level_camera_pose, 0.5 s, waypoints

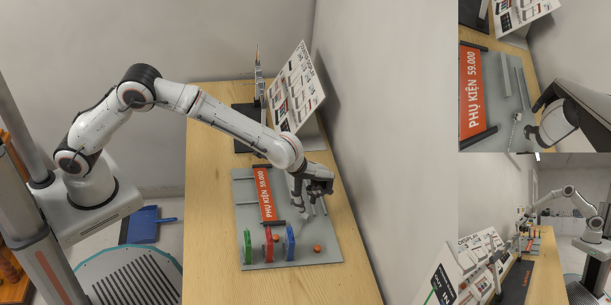R 217 1062 884, 6 96 -26, 71 14 69, 20, tips 22 38 177, 21 95 178, 9 62 105, -14 57 94, -30 55 85. Base. Camera 1168, -2 68 73, 100 3 0
R554766471506596474571514569020t500500500i500500500m500500500r500500500l500500500 B500500500

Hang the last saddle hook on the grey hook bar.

R554767472532593480550501587019r500500499
